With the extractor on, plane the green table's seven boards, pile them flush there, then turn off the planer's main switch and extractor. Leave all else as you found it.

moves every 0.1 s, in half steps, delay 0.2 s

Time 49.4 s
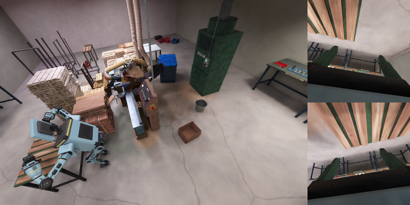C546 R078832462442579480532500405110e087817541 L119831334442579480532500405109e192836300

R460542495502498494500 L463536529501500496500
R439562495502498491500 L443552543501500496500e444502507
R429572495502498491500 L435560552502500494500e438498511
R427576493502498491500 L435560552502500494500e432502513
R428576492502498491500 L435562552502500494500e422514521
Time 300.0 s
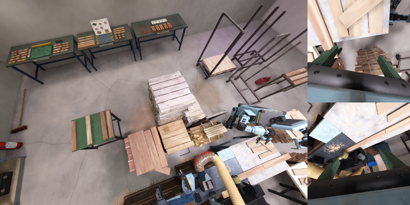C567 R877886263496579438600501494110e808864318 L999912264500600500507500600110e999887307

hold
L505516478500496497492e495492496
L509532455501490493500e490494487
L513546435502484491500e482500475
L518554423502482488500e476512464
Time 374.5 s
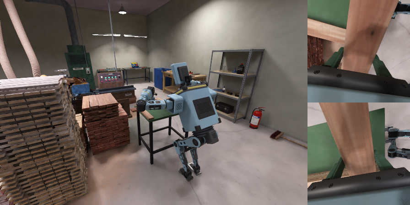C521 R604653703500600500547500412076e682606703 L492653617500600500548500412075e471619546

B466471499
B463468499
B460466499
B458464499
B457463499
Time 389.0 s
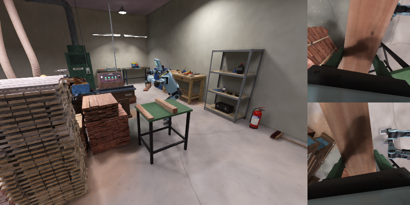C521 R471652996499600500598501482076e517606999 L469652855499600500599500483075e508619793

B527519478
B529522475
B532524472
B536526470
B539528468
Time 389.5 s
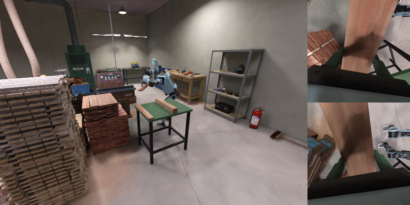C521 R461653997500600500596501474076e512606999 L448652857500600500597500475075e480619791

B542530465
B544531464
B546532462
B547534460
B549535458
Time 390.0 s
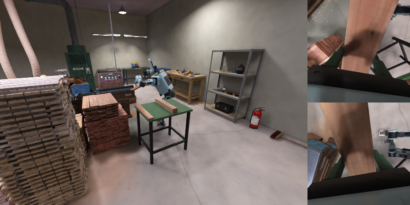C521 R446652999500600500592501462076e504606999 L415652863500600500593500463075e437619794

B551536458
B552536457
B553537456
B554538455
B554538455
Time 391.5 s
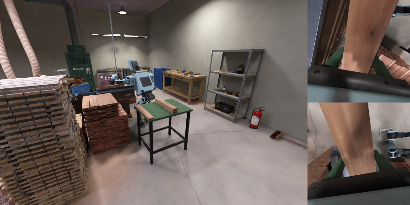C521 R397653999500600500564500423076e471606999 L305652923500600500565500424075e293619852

B539528468
B537526470
B534524472
B530522474
B527520477
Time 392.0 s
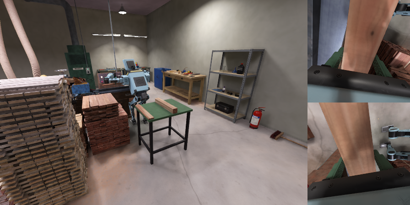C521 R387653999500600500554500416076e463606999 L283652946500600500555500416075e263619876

B523518480
B520515483
B517512486
B513509489
B509507492
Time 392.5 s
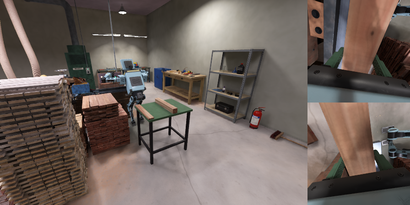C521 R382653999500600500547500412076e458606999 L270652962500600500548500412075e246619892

B505504495
hold
hold
hold
hold
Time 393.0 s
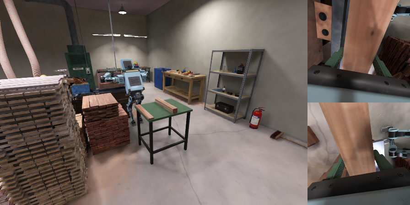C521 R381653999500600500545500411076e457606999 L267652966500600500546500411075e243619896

hold
hold
L486522496
L472550493
L459572491
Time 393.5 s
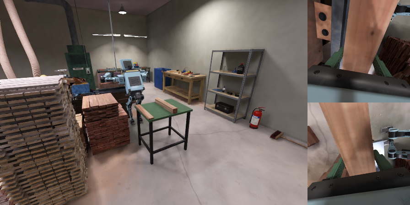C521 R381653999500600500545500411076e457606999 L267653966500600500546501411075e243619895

L452582489501500499500
L452584489
L458578489
L471560494500500500500
L483544496
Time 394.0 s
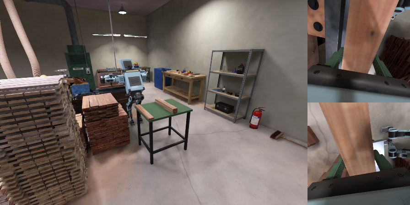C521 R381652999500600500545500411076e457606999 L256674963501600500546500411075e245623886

L494536500
L499534499
L500532500
L500532500
L500532500
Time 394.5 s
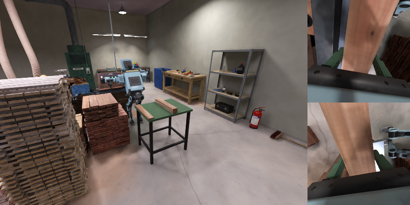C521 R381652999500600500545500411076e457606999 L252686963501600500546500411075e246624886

L500532500
L500530500
L500528500
L501518499
L500508500500500500510
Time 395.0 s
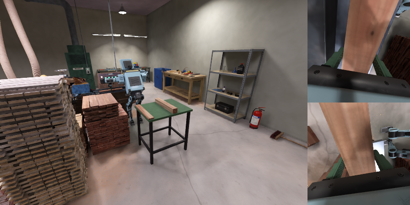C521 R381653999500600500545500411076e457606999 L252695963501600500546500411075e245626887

L501500501
hold
hold
L501496499
L509482495
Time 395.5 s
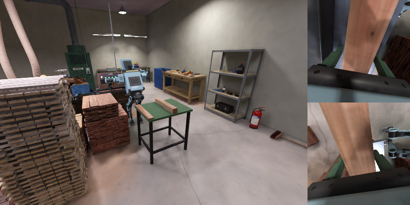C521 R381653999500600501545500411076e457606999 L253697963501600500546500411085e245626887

L516468494
L519462494
L517464492
L512478495
hold
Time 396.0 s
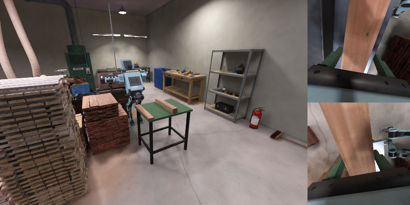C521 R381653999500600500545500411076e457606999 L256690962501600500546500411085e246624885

hold
L499500501500500500460
L500500500500500500460
L500500500500500500460
L500500500500500500460
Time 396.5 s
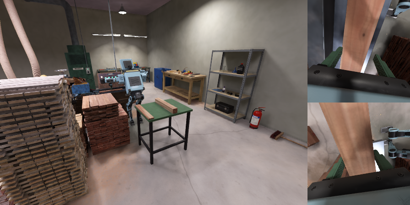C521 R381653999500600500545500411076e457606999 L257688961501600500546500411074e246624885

L500500500500500500473
hold
hold
hold
hold
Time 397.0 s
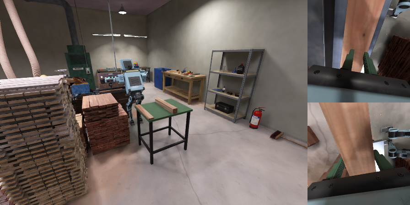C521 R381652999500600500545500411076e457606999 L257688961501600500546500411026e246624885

hold
R483508483 L500512500
R462518464 L500522497
R446526446 L500526497
R436530437 L497524497
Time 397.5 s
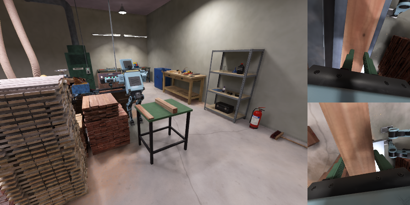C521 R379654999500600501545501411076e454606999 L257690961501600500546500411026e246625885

R433534434e422502508 L499516499
R432536432e415502504 L497510500
R430534434500498500500e415508501 L481510503
R430534434e411512496 L463510509
R430534434e411508491 L454510514
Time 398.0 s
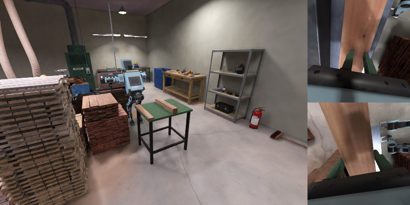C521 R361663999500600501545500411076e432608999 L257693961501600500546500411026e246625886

R431534435 L454510512
R433534434 L454510509
R436532437 L449510506
R446526449 L438510494
R460518464 L424512484501500501500
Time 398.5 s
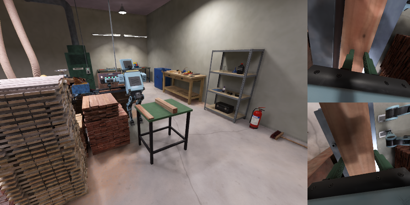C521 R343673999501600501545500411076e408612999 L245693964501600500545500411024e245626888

R477510483 L419512478
R492502497 L412512471
L411512469
R499500501 L500502503
hold
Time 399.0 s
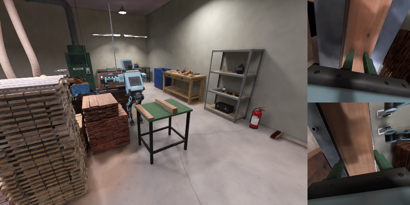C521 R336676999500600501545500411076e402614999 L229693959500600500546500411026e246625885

hold
hold
hold
hold
hold
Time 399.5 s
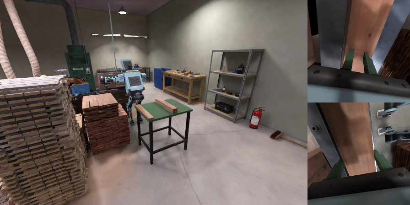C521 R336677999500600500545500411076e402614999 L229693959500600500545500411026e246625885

hold
hold
hold
hold
hold
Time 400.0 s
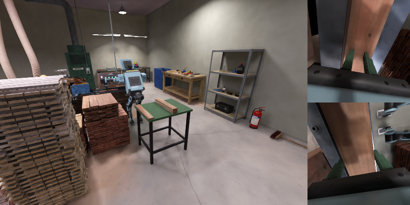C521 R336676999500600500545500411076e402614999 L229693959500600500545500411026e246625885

hold
hold
hold
hold
hold
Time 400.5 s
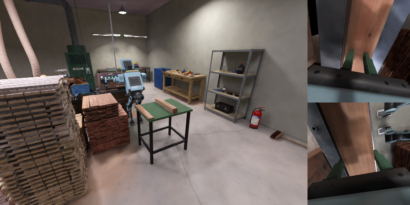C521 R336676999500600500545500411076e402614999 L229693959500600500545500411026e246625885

hold
hold
hold
hold
hold
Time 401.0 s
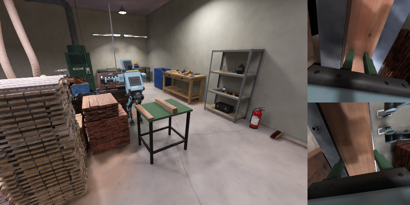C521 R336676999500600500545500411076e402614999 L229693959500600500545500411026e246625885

hold
hold
hold
hold
hold
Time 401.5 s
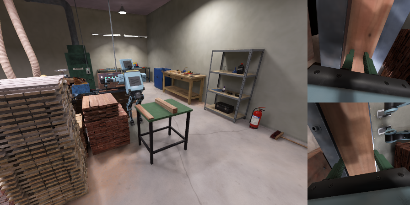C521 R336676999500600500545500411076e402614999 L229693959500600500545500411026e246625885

hold
L489508494
L477512489
L464512484
L460512482
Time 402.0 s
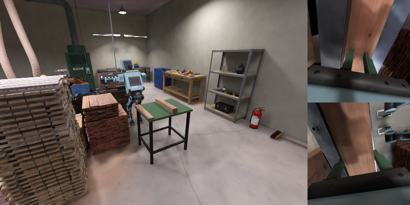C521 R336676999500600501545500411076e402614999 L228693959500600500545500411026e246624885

L456512480
L453512480
L451512482
L457514482
L474512489
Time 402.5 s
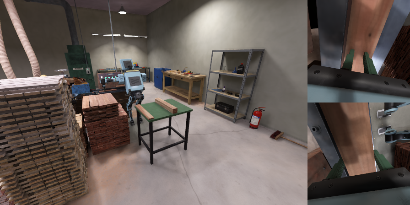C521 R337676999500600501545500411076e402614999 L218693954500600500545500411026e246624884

hold
L497512500
R497498500
hold
hold
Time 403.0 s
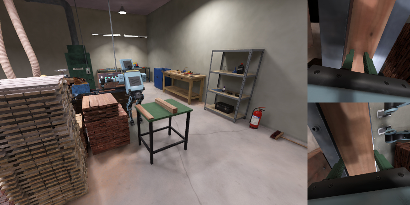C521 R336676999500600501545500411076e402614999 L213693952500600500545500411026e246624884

hold
hold
hold
R496516501 L474512489
R496534501 L450514477
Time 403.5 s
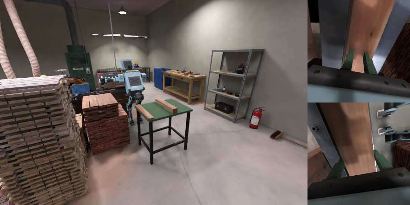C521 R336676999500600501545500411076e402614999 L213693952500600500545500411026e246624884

R497540500 L439514471
R497536500 L438514470
R497534500 L438514470
R499534501 L436514471
R499534501 L435514469
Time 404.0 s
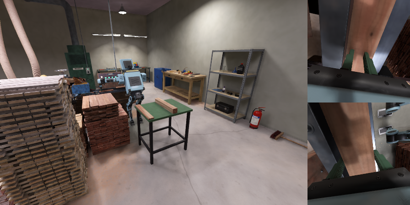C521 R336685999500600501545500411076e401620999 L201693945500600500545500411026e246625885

R497536500 L438510470
R497534500 L464480481
R500530500e495510497 L496448498
R503516500 L532438512
R500504500500500500510 L569454527
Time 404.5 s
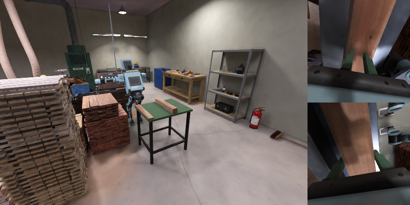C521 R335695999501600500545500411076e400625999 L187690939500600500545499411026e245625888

L593476535
L600490540
L602496543
L604498541
L605498543
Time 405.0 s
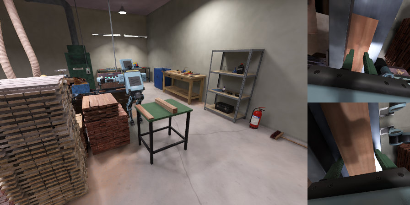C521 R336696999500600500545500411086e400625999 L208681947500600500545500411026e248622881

R501496499 L605498543
R500472500 L602498543
R501442501 L602498543
R505416503 L601496541
R514404509 L604496541499500499500e485512540
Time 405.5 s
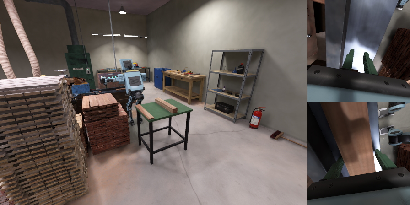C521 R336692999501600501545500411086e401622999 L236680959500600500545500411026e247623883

R534412523 L604496541e484512552
R557428537 L601496541e485514561
R575446548 L601498541e486518569
R583454554 L602498543e488520580
R585460556 L602498543e492520590
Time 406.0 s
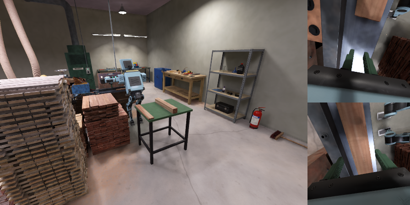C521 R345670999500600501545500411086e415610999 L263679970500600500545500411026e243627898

R580464554 L601496541500500500500
R566470543 L601496541
R549478531e558490499 L597498540
R526490517e530490497 L580498533
R508496506 L558498523
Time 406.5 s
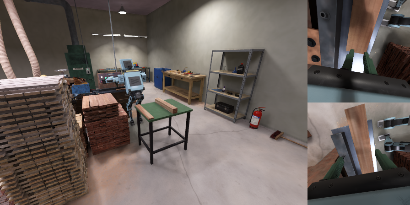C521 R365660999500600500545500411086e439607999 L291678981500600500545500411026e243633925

L532498512
L510500505
hold
hold
hold
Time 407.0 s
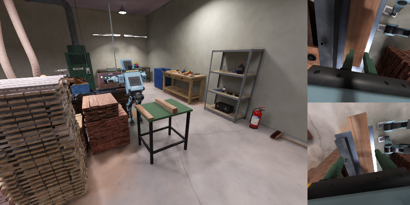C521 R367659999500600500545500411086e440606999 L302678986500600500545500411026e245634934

R511488509500510500524 L528506513
R523474520500518500500 L557512527e525508567
R535460528500526500500 L580516541
R541454533500532500500 L592516549
R543450534500534500500 L601518550
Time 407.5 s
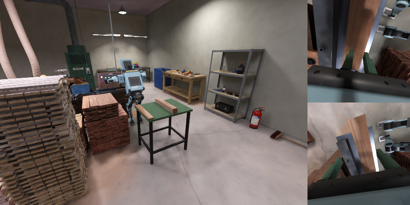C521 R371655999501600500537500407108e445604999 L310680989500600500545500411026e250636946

R543450534500534500500 L599520548
R543450534500534500500 L598520549
R541452533500532500500 L594518548
R532462527500526500500e531482486 L578514540
R523472520501520499500 L558510529
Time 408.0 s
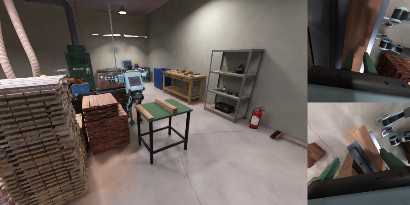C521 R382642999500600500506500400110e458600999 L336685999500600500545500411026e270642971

R511484509 L530506516
hold
R500500500500500500500 L500500500
hold
hold
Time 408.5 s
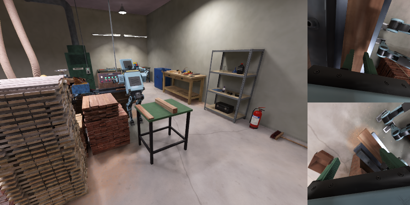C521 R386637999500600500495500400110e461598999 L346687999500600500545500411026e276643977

hold
R497494503501508504500 L500514500
R496486504505516509500 L500528500
R495478507509522513500 L500534500
R494474508512526516500 L500530500
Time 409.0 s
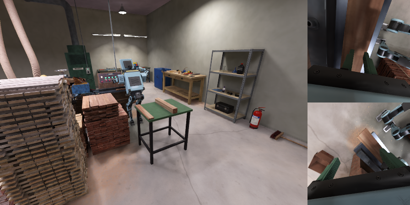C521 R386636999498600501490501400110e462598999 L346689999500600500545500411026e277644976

R494474508510530518500 L500518500
R494474508510530518500 L497510500
R492474509512530516500 L479510503
R494474511512528516500 L458510508
R492472509510528518500 L447510510
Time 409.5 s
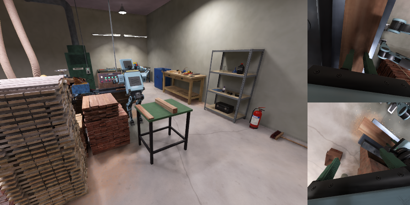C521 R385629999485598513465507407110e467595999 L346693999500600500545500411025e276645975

R494472511510530518500e513484488 L447510510
R494472511512530516500 L445510504
R494472511512528516500 L437510495
R492472509512528516500e504498499 L425510479
R494472511510530518500e497504503 L410512471
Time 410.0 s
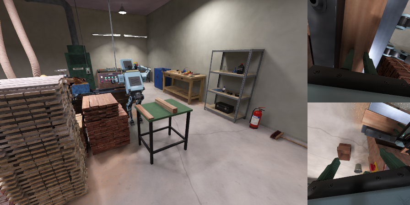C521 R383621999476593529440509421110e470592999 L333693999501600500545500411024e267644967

R494474511510530518500 L404512465e439486423
R494474511512528516500 L403512463
R495472512512528516500 L403512463
R495474512509528516500 L403512463
R495478510509522513500 L403512463
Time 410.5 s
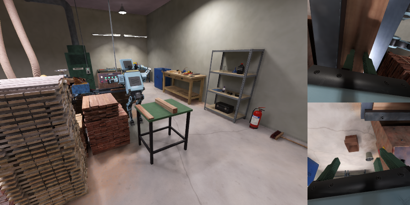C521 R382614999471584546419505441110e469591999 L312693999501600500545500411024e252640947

R495484507508516509500 L403512463
R497492505 L402512462
L402512462
L404512462e484476410
R497502503 L404512462
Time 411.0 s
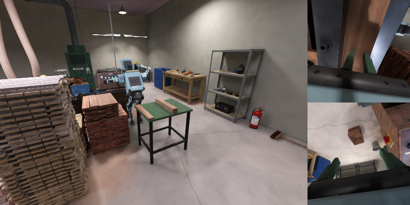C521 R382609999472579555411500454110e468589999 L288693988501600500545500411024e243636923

L403512463
L402512462
L403512463
L403512463
L403512463
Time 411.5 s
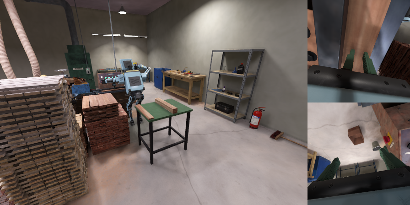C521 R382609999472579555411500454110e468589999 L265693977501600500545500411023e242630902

L402512462
L403512463
L403512463
L403512463
L404512462
